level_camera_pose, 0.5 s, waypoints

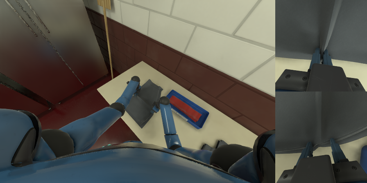R 148 801 343, -19 97 14, 58 0 82, 52. L -18 809 515, 0 100 1, -71 0 -71, 11. Base. Camera 1647, 0 83 56, 100 0 0
R537700336481597514558500582052 L496702379500600501429500429011 B500500500

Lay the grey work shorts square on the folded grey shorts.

R537704336481597514558500581051 L495704379500600500429500429005
